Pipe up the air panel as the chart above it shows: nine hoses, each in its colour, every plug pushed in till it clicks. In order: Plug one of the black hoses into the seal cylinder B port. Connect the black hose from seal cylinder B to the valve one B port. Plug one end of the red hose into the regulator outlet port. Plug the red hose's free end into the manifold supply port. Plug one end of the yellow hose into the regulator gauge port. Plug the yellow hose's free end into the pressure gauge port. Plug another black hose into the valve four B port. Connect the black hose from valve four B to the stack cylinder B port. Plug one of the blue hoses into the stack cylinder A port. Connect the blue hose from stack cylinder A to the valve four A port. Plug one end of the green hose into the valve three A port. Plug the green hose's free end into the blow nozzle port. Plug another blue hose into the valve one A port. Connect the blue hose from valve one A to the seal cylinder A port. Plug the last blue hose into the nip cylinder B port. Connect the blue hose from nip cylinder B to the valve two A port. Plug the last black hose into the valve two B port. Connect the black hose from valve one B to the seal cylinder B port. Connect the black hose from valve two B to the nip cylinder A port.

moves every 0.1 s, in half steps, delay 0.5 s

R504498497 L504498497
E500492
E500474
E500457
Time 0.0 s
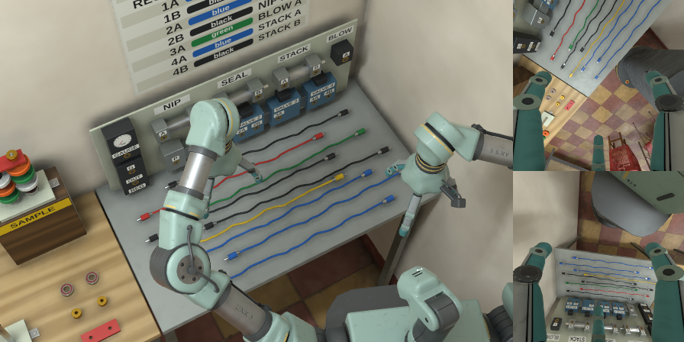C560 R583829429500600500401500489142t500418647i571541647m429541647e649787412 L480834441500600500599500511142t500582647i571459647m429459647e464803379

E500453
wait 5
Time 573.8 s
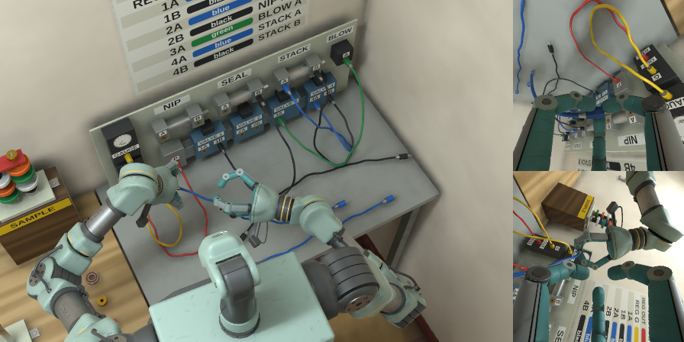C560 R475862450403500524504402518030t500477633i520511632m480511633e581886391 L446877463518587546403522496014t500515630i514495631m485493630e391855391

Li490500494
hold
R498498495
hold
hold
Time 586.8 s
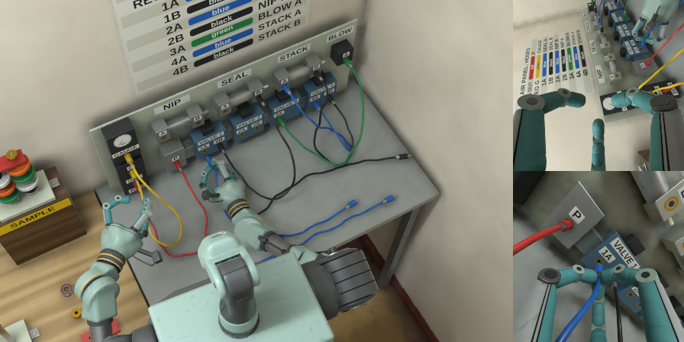C560 R467922506453504588582466545005t500489633i510506634m492505633e541890409 L430863445529507596530594484041t500529632i525486632m476486632e420896330

Lm499500501
hold
hold
hold
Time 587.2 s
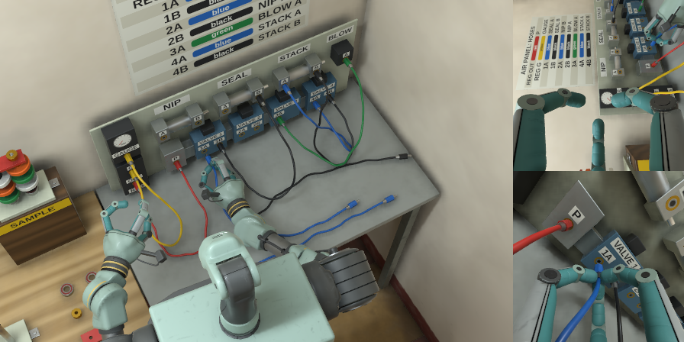C560 R467922506453505588582466545005t500489633i510506634m492505633e541890410 L429863444521500598544589490041t500529632i525486632m476486632e431897327

hold
hold
R502496501 L503496497
hold
hold
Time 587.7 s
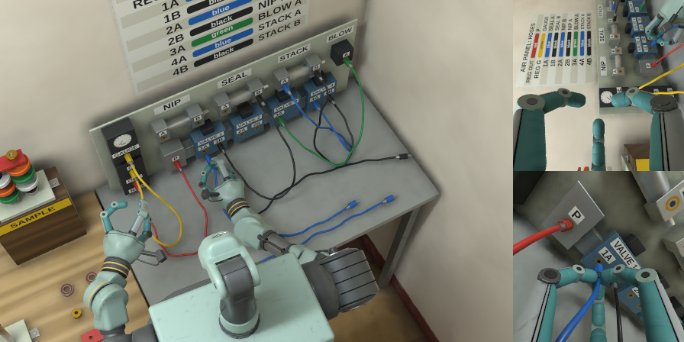C560 R467922506453505588582466545005t500489633i510506634m492505633e541890409 L429863444520500598545589491041t500529632i525486632m475486633e433897326

hold
hold
L501498498
hold
hold
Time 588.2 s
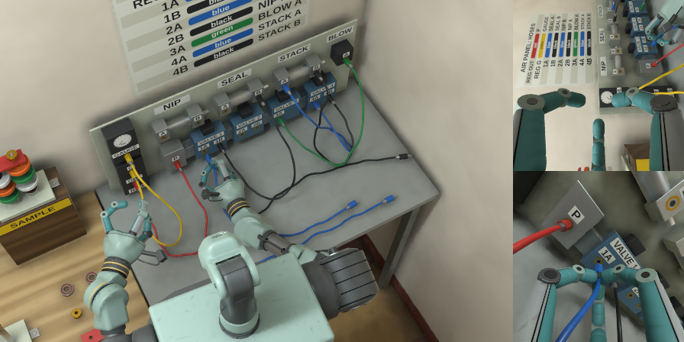C560 R467922506453505588582466545005t500489633i510506634m492505633e541890410 L429863444520500598545589491041t500529632i525486632m475486633e433897326

hold
hold
hold
hold
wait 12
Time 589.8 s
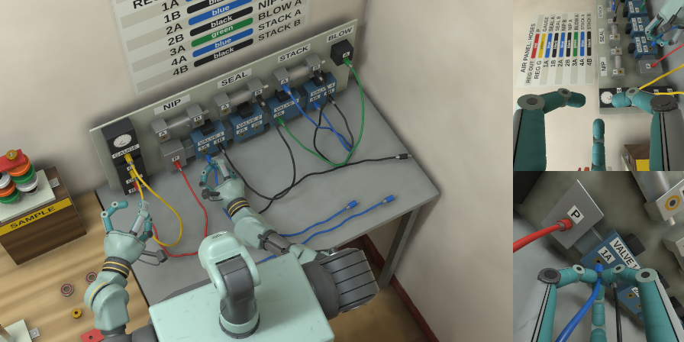C560 R467922507453505588582466545005t500489633i510506634m492505633e541890410 L429863444520500598545589491041t500529632i525486632m475486633e433897326

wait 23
R497498501500498500500
R496498505
R494498508
R494496510500498500500
R494496510
R495496507
R497498503
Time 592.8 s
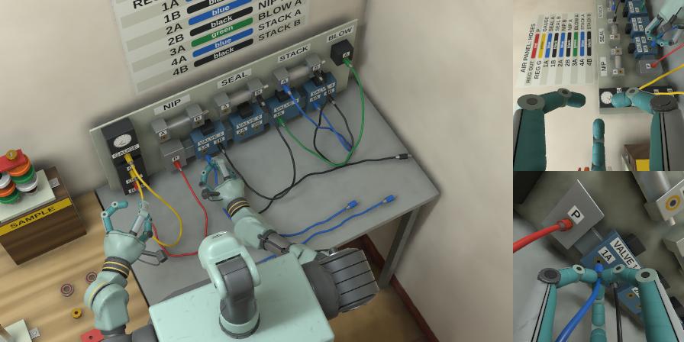C560 R467922507453505588582466545005t500489633i510506634m492505633e541890410 L429863444520500598545589491041t500529632i525486632m475486633e433897326

hold
hold
R500496500
hold
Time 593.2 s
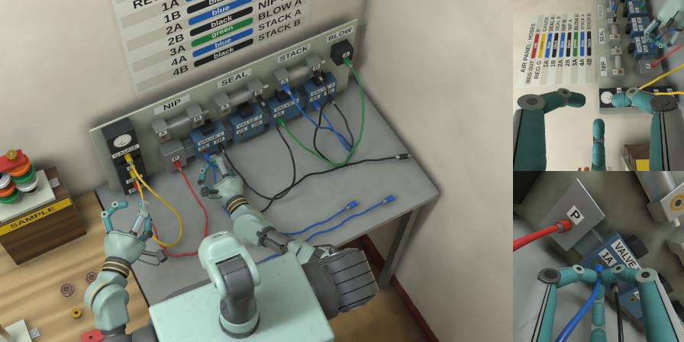C560 R466922509452505588582466547005t500489633i510506634m492505633e540889412 L429863444520500598545589491041t500529632i525486632m475486633e433897326

hold
hold
R496496505
R494494510
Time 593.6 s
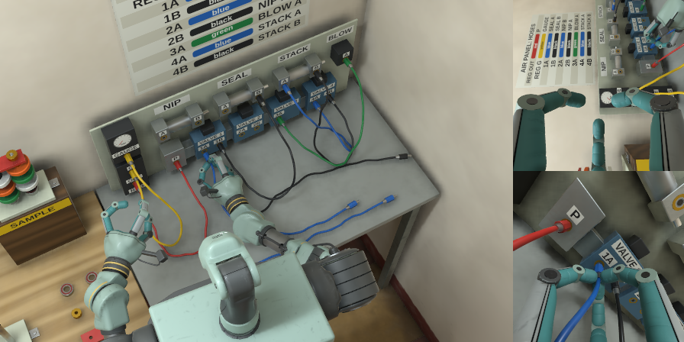C560 R465922509452505588582466547005t500489633i510506634m492505633e539888413 L430863444520500598545589491041t500529632i525486632m475486633e433897326

R491492516
R489490521
R488492523
R487490527
R483488530
R482486534
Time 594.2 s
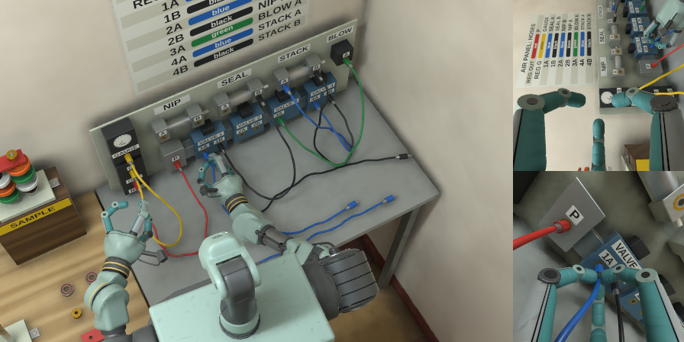C560 R465922510452505588582466547005t500489633i510506634m492505633e539888414 L430863444520500598545589491041t500529632i525486632m475486633e433897326

hold
R485484526
hold
hold
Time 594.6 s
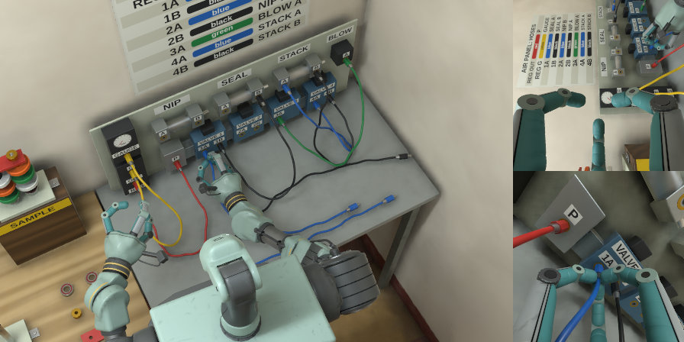C560 R465922511452505588581466547005t500489633i510506633m492504632e537887415 L430863443520500598545589491041t500529632i525486632m475486633e433897327

hold
R494488508
R500494496
R501494492
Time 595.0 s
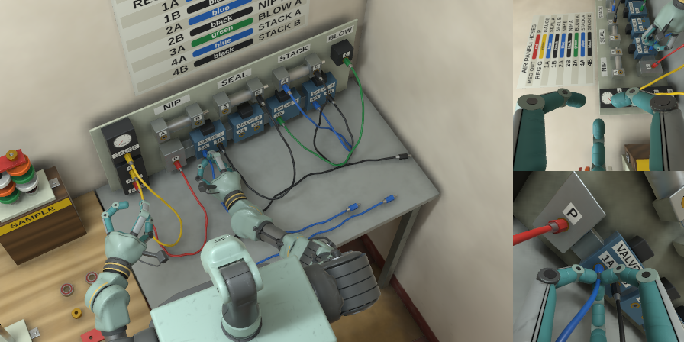C560 R464922512452506587581466547006t500489633i510506632m491504632e536886417 L430863443520500598545589491041t500529632i525486632m475486633e433897327

Ri478487481m521488481
Rt500510492i486491488m514493488
Rt500495498i502501496m497502497
Rt500484500i514507500m485509500
Rt500481501i517509500m483511500
R500498494m484510502
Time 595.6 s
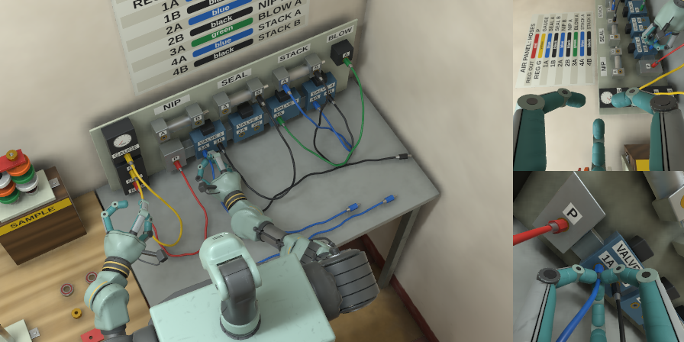C560 R464922512452505588582466547005t500489633i510506632m491504632e537887416 L429863444520500598545589491041t500529632i525486632m475486633e433897327

Rt500495500i507504501m493504501
hold
hold
hold
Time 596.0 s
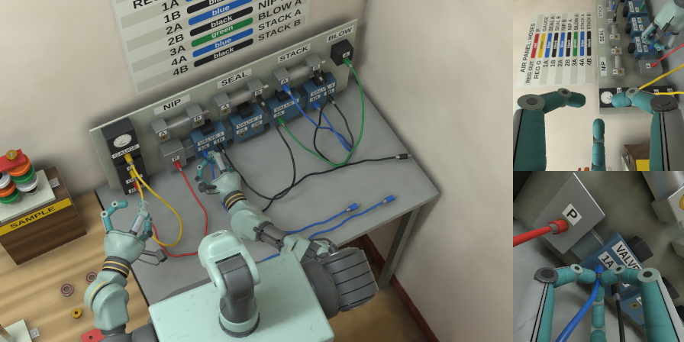C560 R464922512452505588582466547007t500487632i509506631m491505631e537887415 L429863444520500598545589491041t500529632i525486632m475486633e433897326

hold
hold
hold
hold
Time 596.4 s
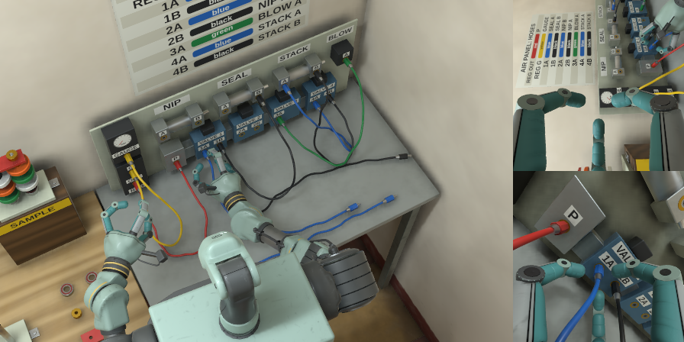C560 R464922511452505588582466547042t500471633i525514632m475515632e537887415 L429863444520500598545589491041t500529632i525486632m475486633e433897326

R502496496
R505496493
R507496488
R511496479499500502500
R515494469498500506500
R519490460494502515500
R521486455488502523500
R521482450484502532500
